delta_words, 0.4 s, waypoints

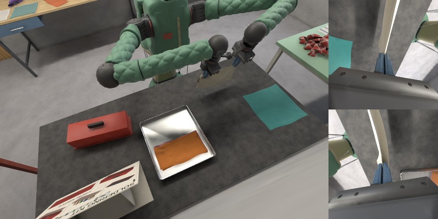R 178 628 611, -7 98 17, 39 19 -90, 2. L 356 629 686, -7 98 17, -39 -18 90, 2. Base. Camera 805, -6 84 53, 100 8 0

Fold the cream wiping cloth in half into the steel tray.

R left 55 near 41 tipaway 3 tipleft 1 close 1 L left 56 near 41 tipaway 3 tipleft 1 close 1 B500500500
